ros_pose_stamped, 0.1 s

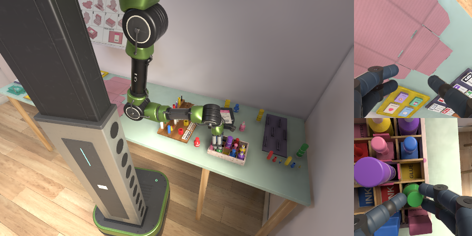R 87 -534 63, -15 -22 -96, -97 23 10, 17, tips 0 -17 144, 12 16 146, -12 18 146. L 378 429 194, 17 23 -96, -28 94 17, 39, tips 0 29 145, 12 -27 146, -12 -27 146. Base. Camera -541 -443 792, 73 15 -67, 19 -98 -1
right_pose: {position: {x: 0.0869, y: -0.5342, z: 0.0626}, orientation: {x: 0.619, y: -0.773, z: 0.040, w: 0.131}}
right_gripper: {position: 0.0166}
right_thumb: {thumb_x: 0.0000, thumb_y: -0.0170, thumb_z: 0.1441}
right_index: {index_x: 0.0115, index_y: 0.0159, index_z: 0.1460}
right_middle: {middle_x: -0.0115, middle_y: 0.0176, middle_z: 0.1461}
left_pose: {position: {x: 0.3781, y: 0.4286, z: 0.1938}, orientation: {x: -0.133, y: 0.981, z: 0.101, w: 0.101}}
left_gripper: {position: 0.0391}
left_thumb: {thumb_x: 0.0000, thumb_y: 0.0287, thumb_z: 0.1452}
left_index: {index_x: 0.0115, index_y: -0.0274, index_z: 0.1461}
left_middle: {middle_x: -0.0115, middle_y: -0.0274, middle_z: 0.1461}
base: {forward: 0.0000, left: 0.0000, turn_left: 0.000}

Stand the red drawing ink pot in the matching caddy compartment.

right_pose: {position: {x: 0.0910, y: -0.5201, z: 0.0922}, orientation: {x: 0.628, y: -0.768, z: 0.027, w: 0.120}}
right_gripper: {position: 0.0257}
right_thumb: {thumb_x: 0.0000, thumb_y: -0.0220, thumb_z: 0.1441}
right_index: {index_x: 0.0115, index_y: 0.0219, index_z: 0.1460}
right_middle: {middle_x: -0.0115, middle_y: 0.0216, middle_z: 0.1461}
left_pose: {position: {x: 0.3781, y: 0.4287, z: 0.1938}, orientation: {x: -0.133, y: 0.981, z: 0.102, w: 0.101}}
left_gripper: {position: 0.0392}
left_thumb: {thumb_x: 0.0000, thumb_y: 0.0290, thumb_z: 0.1453}
left_index: {index_x: 0.0115, index_y: -0.0278, index_z: 0.1462}
left_middle: {middle_x: -0.0115, middle_y: -0.0278, middle_z: 0.1462}
base: {forward: -0.0001, left: 0.0000, turn_left: 0.000}
